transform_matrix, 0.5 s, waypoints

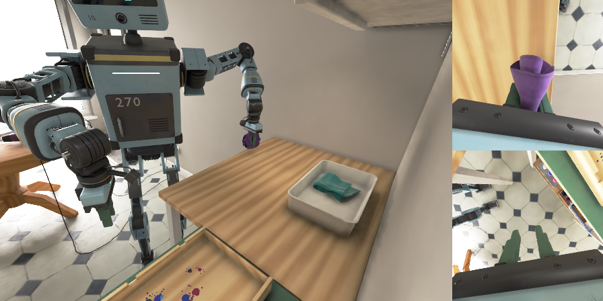R 566 -94 117, -9 1 -100, 100 -2 -9, 28. L 97 540 74, 0 1 -100, -97 -23 -1, 20. Base. Camera 1065 55 510, -86 30 -41, 32 95 2
right matrix: 0.023 0.996 -0.087 0.566 1.000 -0.022 0.006 -0.094 0.005 -0.087 -0.996 0.117; gripper: 0.028
left matrix: 0.226 -0.974 0.004 0.097 -0.974 -0.226 0.011 0.540 -0.010 -0.006 -1.000 0.074; gripper: 0.020
base: 0.000 0.000 0.000

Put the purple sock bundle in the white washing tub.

right matrix: 0.023 0.996 -0.088 0.566 1.000 -0.022 0.007 -0.093 0.005 -0.088 -0.996 0.116
left matrix: 0.407 -0.913 0.031 0.166 -0.913 -0.406 0.033 0.551 -0.017 -0.042 -0.999 0.148; gripper: 0.013
